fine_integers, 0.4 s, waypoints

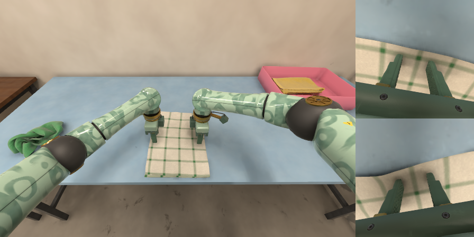R 569 -96 18, -1 -1 -100, -100 2 1, 41. L 578 100 16, -1 0 -100, 100 -3 -1, 42. Base. Head 0 45. Camera 160 0 544, 71 0 -71, 0 -100 0
56937,-9581,1810,21857,-22354,89,4139,57810,10042,1590,-22499,-21769,69,4234,0,0,0,-16,7847

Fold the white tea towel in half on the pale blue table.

56938,-9598,1187,21909,-22216,191,4139,57734,10041,1123,-22346,-21921,61,4237,-1,8,-3,-16,7844
